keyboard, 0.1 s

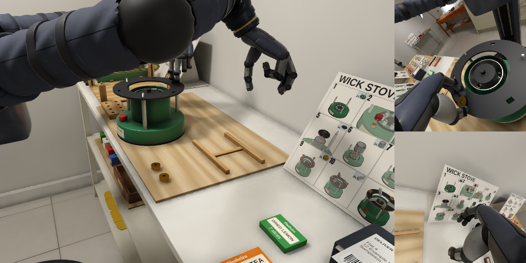R 162 217 696, 0 100 1, 99 0 -13, 56, tips 15 11 124, 24 82 125, 6 82 126, -10 40 66, -21 39 60. L -65 297 1024, 0 100 -1, 12 1 99, 17, tips 15 -31 124, 24 -63 125, 6 -63 125, -10 -42 56, -22 -41 51. Base. Camera 479, 1 43 90, 100 -2 0

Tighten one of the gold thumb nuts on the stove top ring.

L> x15 thumb 0 5 2 index 1 -2 1 middle 0 -2 2
